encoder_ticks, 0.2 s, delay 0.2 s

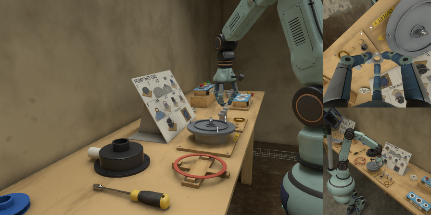R joints 42 4 115 8 53 -71, 290 -258 142, 0 -1 -100, 91 42 0, 27, tips 0 -22 147, 19 11 146, -18 11 146. Torso joints 226. Base. Camera 89 796 372, 42 -88 -23, -91 -42 -4
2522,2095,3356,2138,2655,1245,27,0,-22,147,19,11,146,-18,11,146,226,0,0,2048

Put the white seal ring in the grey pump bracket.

2369,2029,3428,2117,2635,1408,13,0,-18,145,14,8,144,-12,7,144,226,0,0,2048
